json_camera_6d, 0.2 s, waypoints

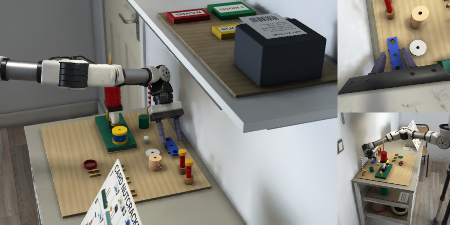R 9 89 1911, 20 97 -15, -95 15 -27, 44. Base. Camera 1044, -1 -88 -48
{"arm": {"position": [0.009, 0.089, 1.911], "rotation": [0.239, -0.198, -0.951, -0.950, 0.152, -0.271], "gripper": 0.044}, "base": [0.000, 0.000, 0.000]}

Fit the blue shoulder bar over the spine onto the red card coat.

{"arm": {"position": [0.009, 0.102, 1.917], "rotation": [0.240, -0.198, -0.950, -0.950, 0.154, -0.272], "gripper": 0.044}, "base": [0.000, 0.000, 0.000]}
